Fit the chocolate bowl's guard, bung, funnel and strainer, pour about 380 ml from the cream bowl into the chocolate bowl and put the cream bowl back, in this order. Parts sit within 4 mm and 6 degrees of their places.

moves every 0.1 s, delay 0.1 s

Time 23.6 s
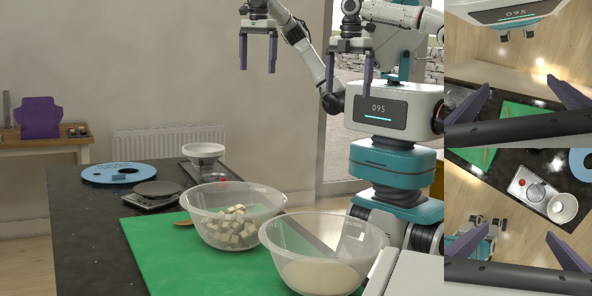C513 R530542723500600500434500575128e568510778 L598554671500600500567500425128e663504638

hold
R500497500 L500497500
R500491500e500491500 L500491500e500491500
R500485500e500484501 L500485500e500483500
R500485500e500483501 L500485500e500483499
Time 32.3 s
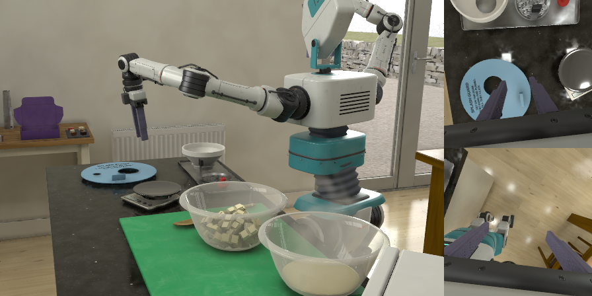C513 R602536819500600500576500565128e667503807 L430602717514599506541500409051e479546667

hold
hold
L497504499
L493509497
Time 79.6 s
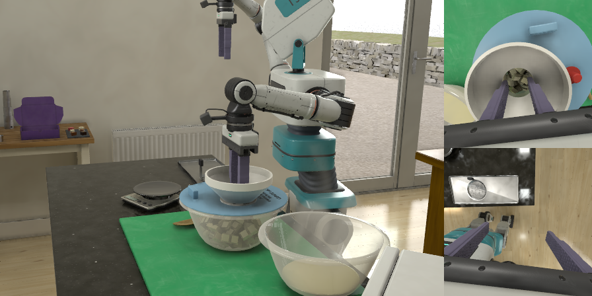C513 R502536792500600500484500599128e546503842 L512601572500600500467500594040e576555605

L499466501
L493468502500502500500
L486474505500504500500
L474482510499507501500
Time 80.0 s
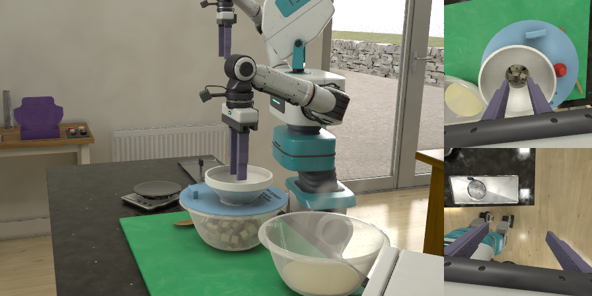C513 R502536792500600500484500599128e546503842 L509588573500600500470499595040e569549607

L464489514499509502500
L458496518499511503500
L454501522499512504500e473491512
L453505525500513504500
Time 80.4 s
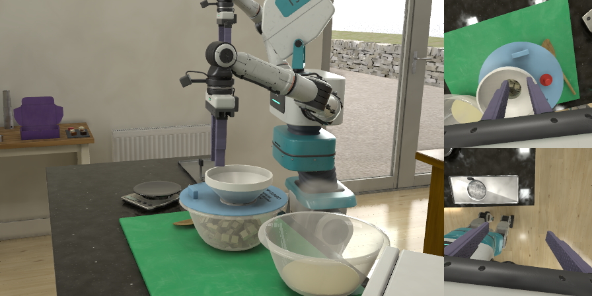C513 R501536792500600500484500599128e546503842 L490585581496600499486500599040e557544612

L455506528500513504500
L457508532500513504500
L459509533500512505500
L462509536500512505500
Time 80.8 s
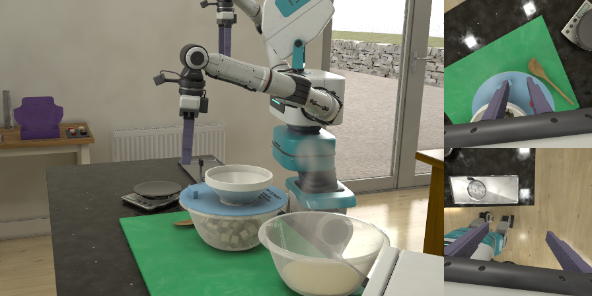C513 R501536792500600500484500599128e546503842 L471589594490599501506500600040e545544618

L465509539500513504500
L467509542501513504500
L470509543502512504500
L474510545501512504500
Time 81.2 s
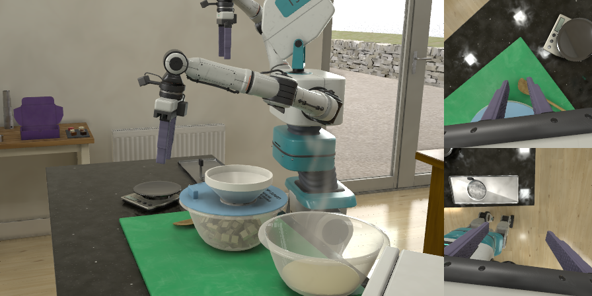C513 R501536792500600500484500599128e546503842 L456593612485599504525500597040e538545622

L478510548501513504500
L482509549502513504500
L486509550502512503500e493501506
L490509551502512503500e494500505
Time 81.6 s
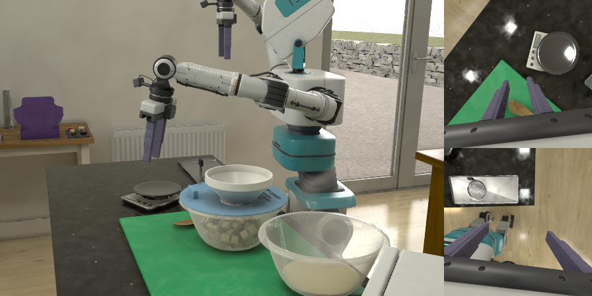C513 R501536792500600500484500599128e546503842 L448597631481598509541500591040e533547625

L493508553502513504500
L498509553503512503500
L502509552503512503500
L506509552503513503500
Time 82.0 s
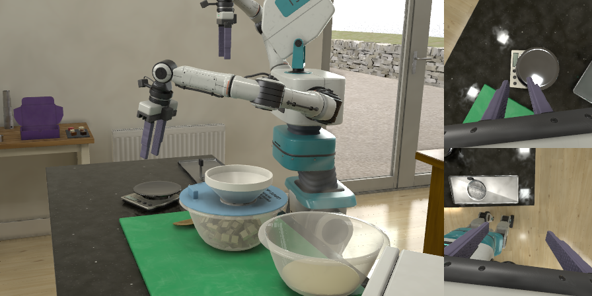C513 R501536792500600500484500599128e546503842 L445601657478596516560500580040e531548627

L511509552503513503500
L515509551503512502500
L518509549503512502500e499501501
L521509548504513502500
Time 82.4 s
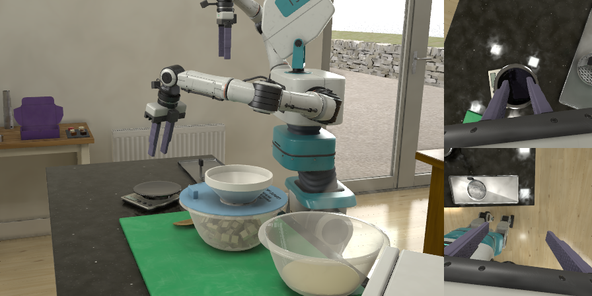C513 R501536792500600500484500599128e546503842 L451605680479595523574500567040e530550627

L525508547504513502500
L529509545504513502500
L531509542504513502500
L534509540503513502500
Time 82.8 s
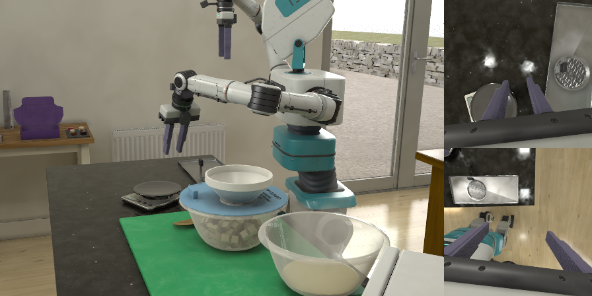C513 R501536792500600500484500599128e546503842 L463609701481593532586500551040e530552627

L536509538503513501500
L534508532504512501500
L530507526504510501500
L522505518502507500500e500499500
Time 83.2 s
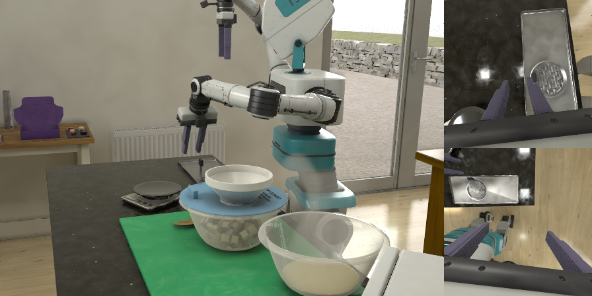C513 R501536792500600500484500599128e546503842 L476612714484591539593500537040e530555626

L514503511501504500500e500499500
L506501505501502500500e500501500
hold
hold
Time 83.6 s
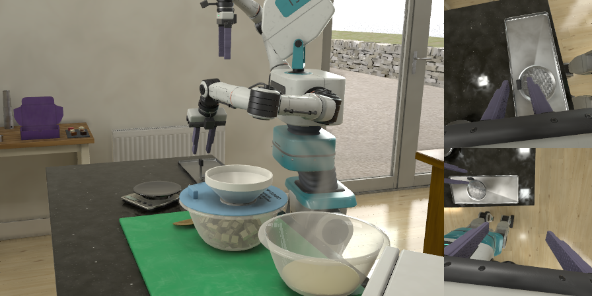C513 R502536792500600500484500599128e546503842 L482614719486590541595500532040e530554626

hold
L500504500
L500509500
L500515500
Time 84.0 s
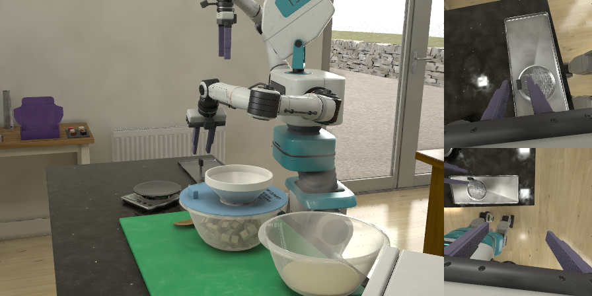C513 R502536792500600500484500599128e546503842 L482615718486590541595500532040e530555626

L500519500
L500519500
L500516500
L500511500
